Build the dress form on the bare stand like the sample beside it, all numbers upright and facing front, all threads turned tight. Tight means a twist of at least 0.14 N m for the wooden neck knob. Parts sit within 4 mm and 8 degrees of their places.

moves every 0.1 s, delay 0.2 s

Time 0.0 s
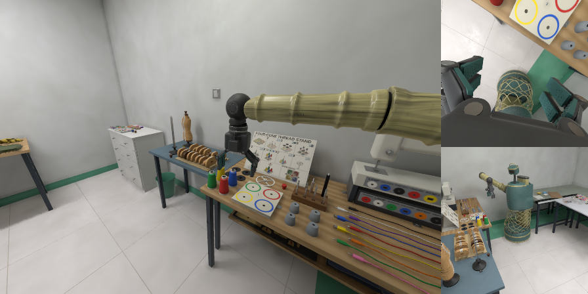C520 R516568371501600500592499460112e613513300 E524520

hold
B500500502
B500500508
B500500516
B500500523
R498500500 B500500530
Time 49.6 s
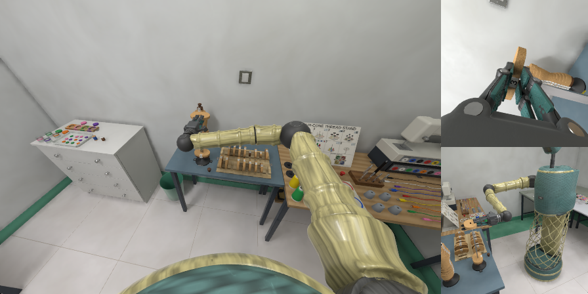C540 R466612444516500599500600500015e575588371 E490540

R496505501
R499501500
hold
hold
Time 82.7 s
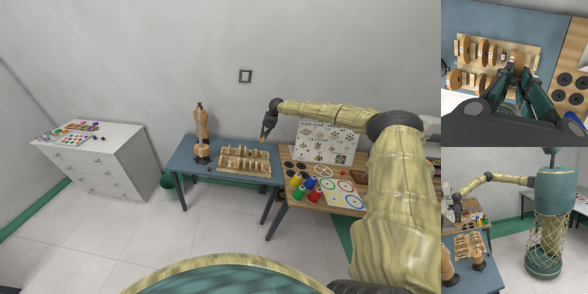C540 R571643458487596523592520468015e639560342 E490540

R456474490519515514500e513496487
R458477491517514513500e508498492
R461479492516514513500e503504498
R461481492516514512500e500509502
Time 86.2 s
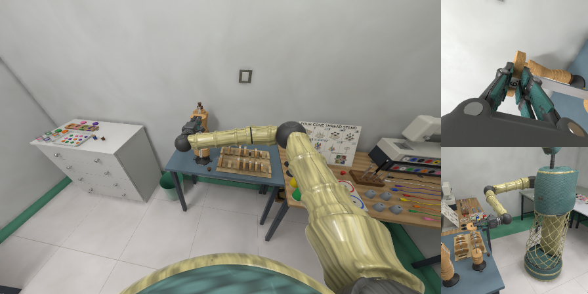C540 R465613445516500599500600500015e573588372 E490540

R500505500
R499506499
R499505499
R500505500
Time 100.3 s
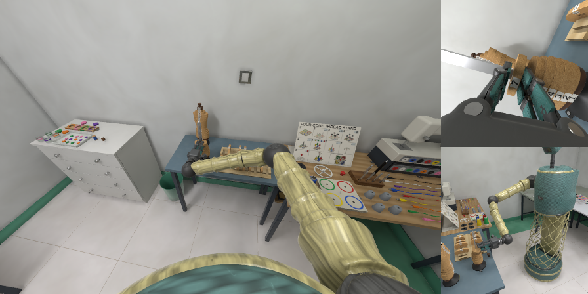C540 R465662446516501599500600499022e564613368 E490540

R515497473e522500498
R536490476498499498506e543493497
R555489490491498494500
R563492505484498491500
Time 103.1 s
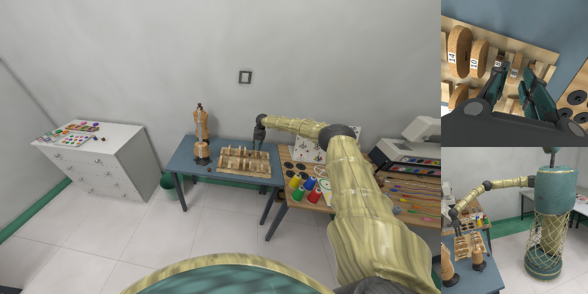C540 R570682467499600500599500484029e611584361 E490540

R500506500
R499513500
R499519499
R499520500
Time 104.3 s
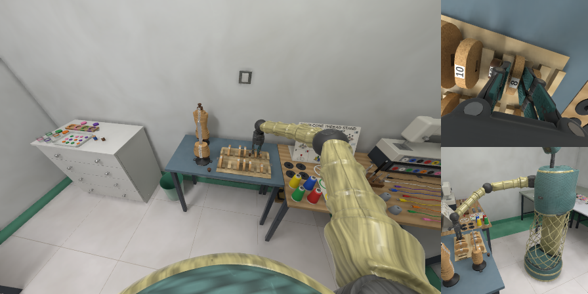C540 R570693466500600500599500484015e608590361 E490540

hold
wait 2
R499488499
R499475499
R500461500
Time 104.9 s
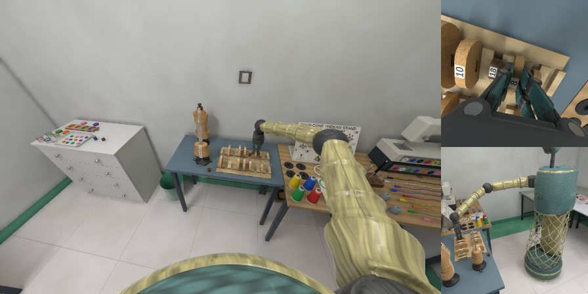C540 R569691466500600500599500484015e609589361 E490540

R499452499
R491443496502502502500
R483440493505505504500
R474441489510509508500
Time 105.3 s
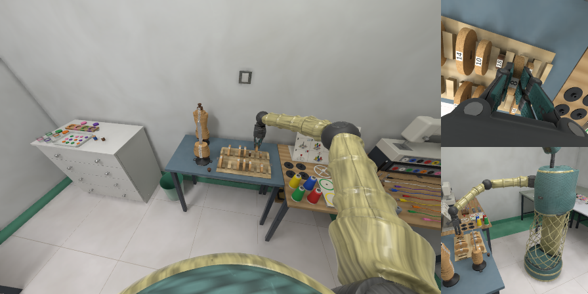C540 R568671466499600502598502483015e615577359 E490540

R465445487516514512500
R461453487520517514500
R461460487521518516500
R462467488520517516500
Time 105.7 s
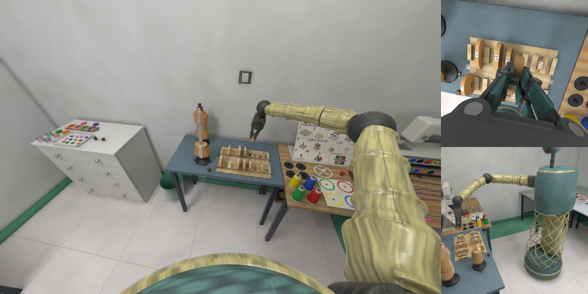C540 R554647461487596526592522467015e629565350 E490540

R464471489519516515500e518496485
R466475490518515513500e512500490
R467477490517514513500e508503494
R466477491517514513500e503508499
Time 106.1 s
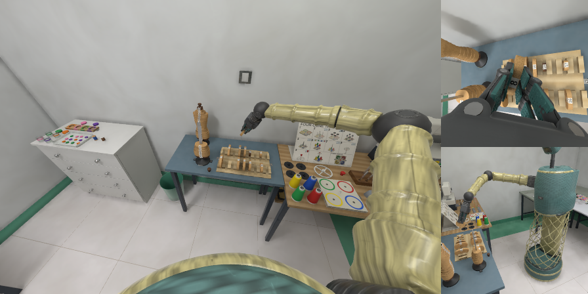C540 R539633456478580556574552456015e638561343 E490540

R465479490517515512500e496514505
R462479490519516513500e489521511
R458477491520517514500e483525516
R455477491522519515500e471528524
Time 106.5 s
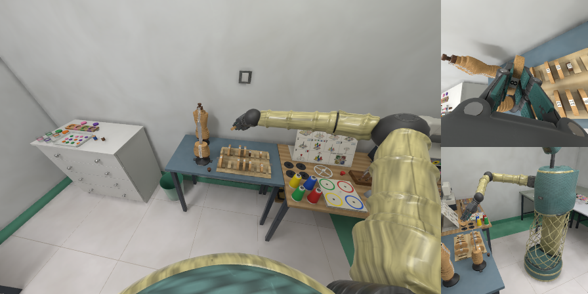C540 R524623451480557579551575458015e637567345 E490540

R452478490523520515500e459530530
R447479490524520516500
R445482491523519515500
R441484493520517513500e426525534
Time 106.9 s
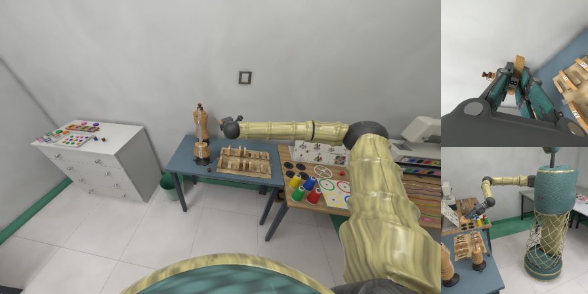C540 R504613447496525597521595476015e620579357 E490540

R439488494517515511500e420523530
R443496496511510507500e429518522
R451502499506506503500
R464508502
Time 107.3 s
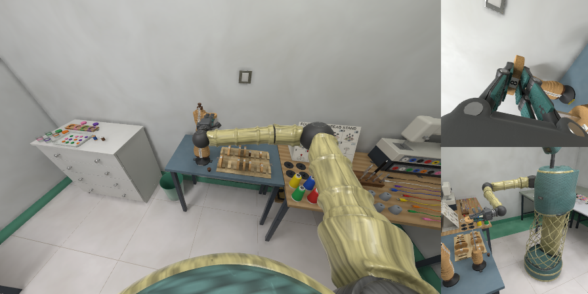C540 R479608444514502599501600498015e589587369 E490540

R474511503
R484513503
R491512502
R496507501
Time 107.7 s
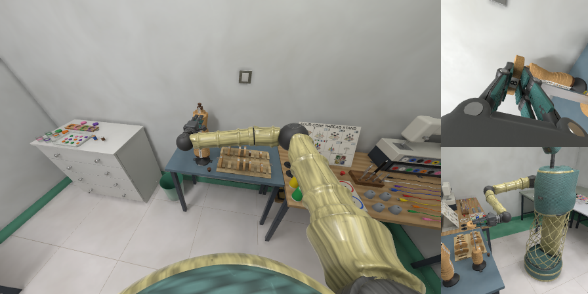C540 R466612445516500599500600500015e575590371 E490540

hold
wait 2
R500501500
R500502500
R500504500
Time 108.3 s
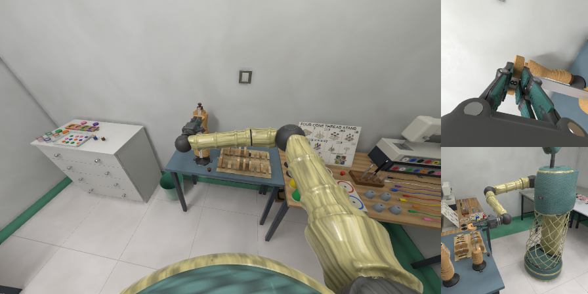C540 R465614446516500599500600500015e573591371 E490540

R500505500
R499506500
R499505499
R500505499
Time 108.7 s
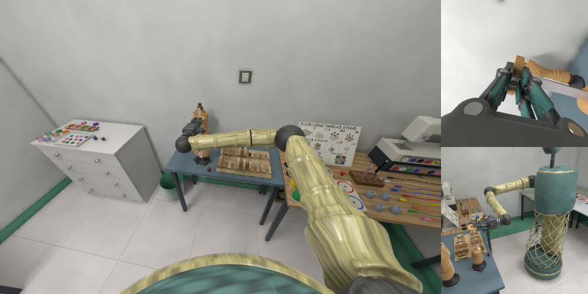C540 R465616446516500599500600500015e573592371 E490540

R500505500
R500505500
R500505500
R500504500
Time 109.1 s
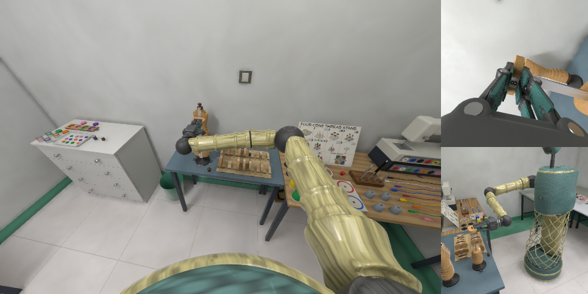C540 R465618446516500599500600500015e573593371 E490540

R499502499
hold
hold
hold
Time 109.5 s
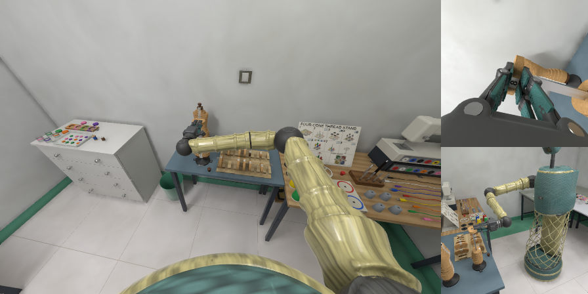C540 R465620446516500599500600500015e573594371 E490540

hold
hold
R499500499
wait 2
R500508499e500507499
R500518499e499514498
R499532499
R499541499
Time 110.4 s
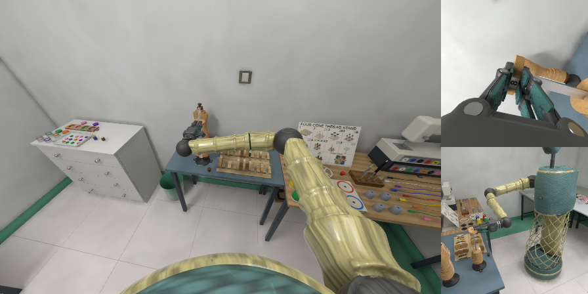C540 R465624446516500599500600500015e572597371 E490540

R500547499
R500548499
R500546499e493527495
R500541499
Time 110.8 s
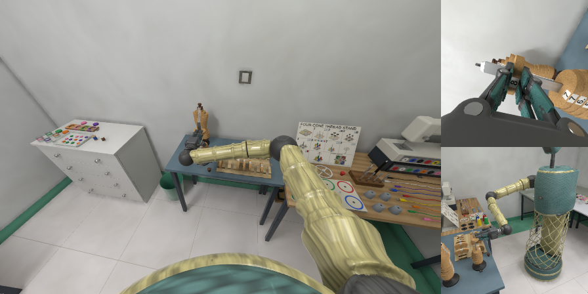C540 R465643446516500599500600500015e569606369 E490540

R500530499
R500518499500500500510
R500508499500500500507
hold
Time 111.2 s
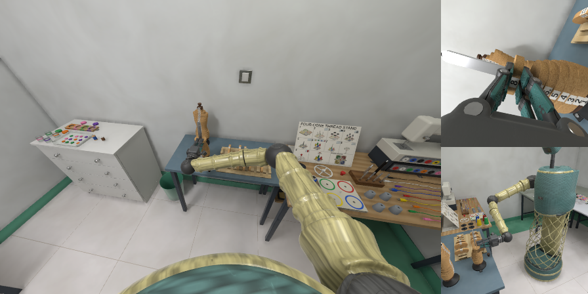C540 R465657446516500599500600500016e567614367 E490540

hold
hold
hold
R498502490
R499503479500500500506
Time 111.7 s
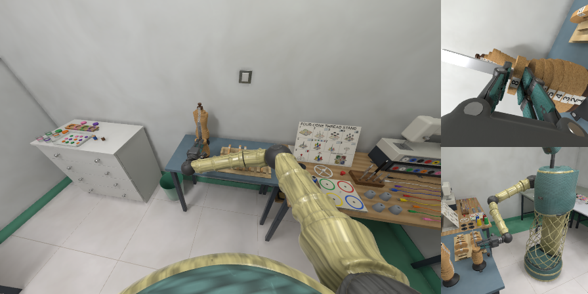C540 R465658446516500599500600500023e566614367 E490540

R511498470499499500500
R528492468497498498500e537493497
R546490477490496494500e557481495
R556493489483492489500e570468492
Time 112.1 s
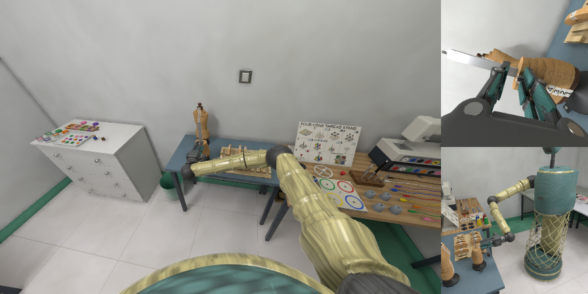C540 R471657434514502599502600498029e575613367 E490540

R553496497478489486500e571462488
R546500498475487485500e564461485
R541502499474486486500
R540504500474485487500
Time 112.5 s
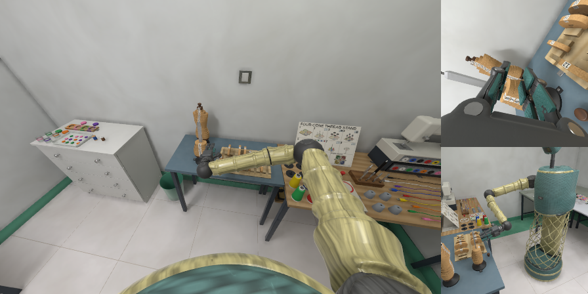C540 R490656431504526597520594474029e604599362 E490540

R539504501474484487500
R539505501474482488500
R536505500475481489500
R535506500476481489500
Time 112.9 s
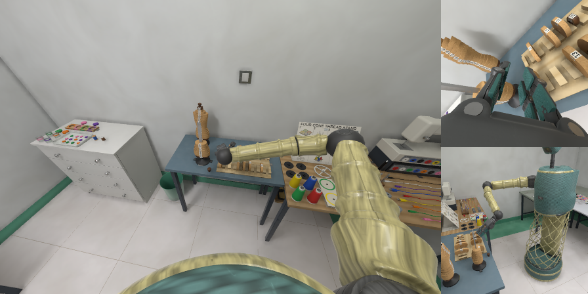C540 R507658431492560579547572450029e624580354 E490540

R533506501477480489500e516475488
R531506502478480489500
R530508501479480489500e499473498
R530508501480480489500e493475502
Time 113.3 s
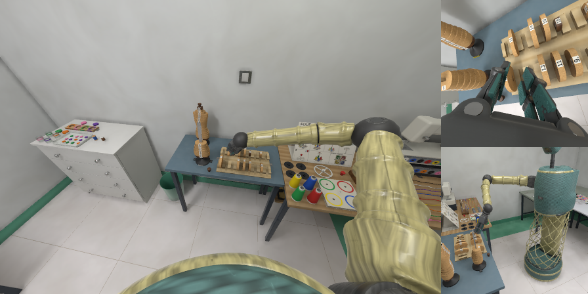C540 R523661431486585550573543448029e631569349 E490540

R532509502480479489500
R535513502480477488500
R540521502482480489500
R543528503486484491500
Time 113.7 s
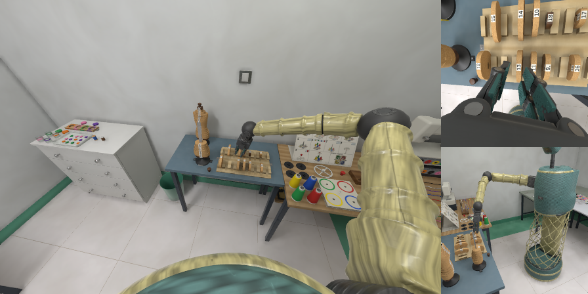C540 R537666431490598519593516466029e628563351 E490540

R533528502492490494500
R518524501497496497500
R507514501
R501505500
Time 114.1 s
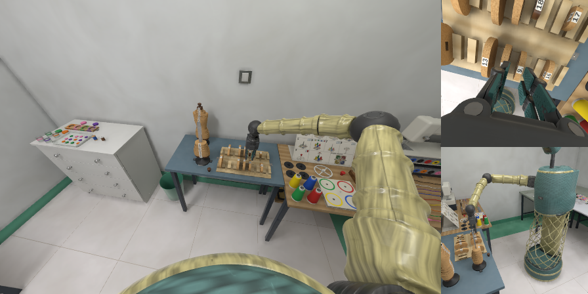C540 R552677432499600500599501484029e626568352 E490540

hold
hold
hold
R500506500
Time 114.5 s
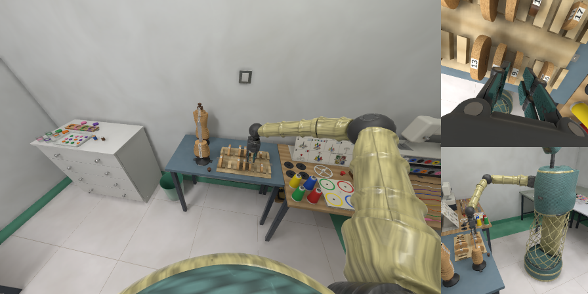C540 R553680432499600500599501484029e626569352 E490540

R500513500
R500520500
R500522500
R500518499
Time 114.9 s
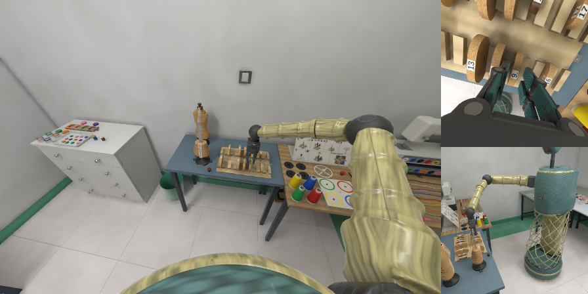C540 R553685433500600500599500484029e625571353 E490540

R500511500
R500505500
hold
hold
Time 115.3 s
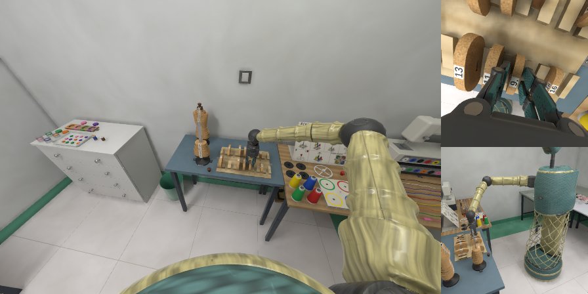C540 R554691433500600500599500484029e624574354 E490540

R500500499500500500471
hold
hold
R499499500
hold
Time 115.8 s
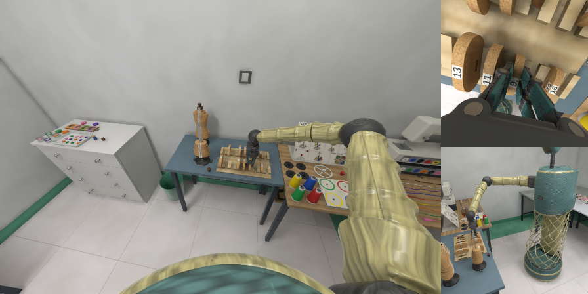C540 R554691432499600500599501484015e624574354 E490540

hold
hold
R500488500
R500476500
R499462499
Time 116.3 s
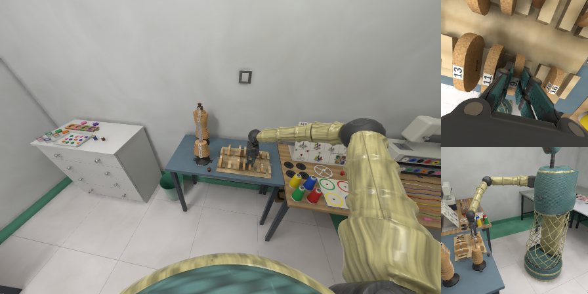C540 R554691432500600500599500484015e624573354 E490540

R498452499500501500500
R493443500502503502500
R487439500506505504500e515478487
R479440502512510508500
